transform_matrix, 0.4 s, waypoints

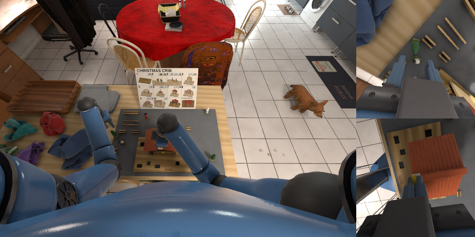R 344 95 236, 0 25 -97, 100 0 0, 6. L 475 412 158, 0 0 -100, 52 -86 0, 43. Base. Head 0 60. Camera 96 -1 910, 50 0 -86, 0 -100 0
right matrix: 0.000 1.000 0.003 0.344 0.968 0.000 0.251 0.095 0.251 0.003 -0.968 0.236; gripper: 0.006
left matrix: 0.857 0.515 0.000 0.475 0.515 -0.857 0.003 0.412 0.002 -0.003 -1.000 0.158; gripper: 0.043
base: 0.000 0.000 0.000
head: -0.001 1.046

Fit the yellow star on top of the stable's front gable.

right matrix: -0.007 1.000 0.000 0.345 0.975 0.007 0.223 0.093 0.223 0.001 -0.975 0.230; gripper: 0.000
left matrix: 0.857 0.515 -0.001 0.475 0.515 -0.857 0.003 0.413 0.001 -0.003 -1.000 0.157
